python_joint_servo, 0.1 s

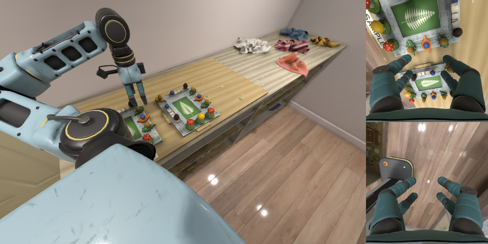R joints 101 105 -89 131 -84 100 -74, 307 -398 970, 0 0 -100, 19 -98 0, 40, tips 18 -28 131, 19 28 131, -19 28 131, -19 -28 131. L joints 87 124 -66 134 107 -104 -102, 233 439 1020, 0 0 -100, 42 91 0, 59, tips 18 38 131, 19 -38 131, -19 -38 131, -19 38 131. Torso joints 651. Base. Head 46 53. Camera 102 53 1343, 42 43 -80, 72 -69 0
right.servo_j([1.764, 1.833, -1.554, 2.295, -1.474, 1.753, -1.287])
right.gripper.move(0.040)
right.move_thumb(0.018, -0.028, 0.131)
right.move_index(0.019, 0.028, 0.131)
right.move_middle(-0.019, 0.028, 0.131)
right.move_ring(-0.019, -0.028, 0.131)
left.servo_j([1.525, 2.158, -1.152, 2.343, 1.860, -1.820, -1.775])
left.gripper.move(0.059)
left.move_thumb(0.018, 0.038, 0.131)
left.move_index(0.019, -0.038, 0.131)
left.move_middle(-0.019, -0.038, 0.131)
left.move_ring(-0.019, 0.038, 0.131)
torso.move(0.651)
base.move(0.000, 0.000, 0.000)
head.move(0.804, 0.929)

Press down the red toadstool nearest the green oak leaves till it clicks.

finish()
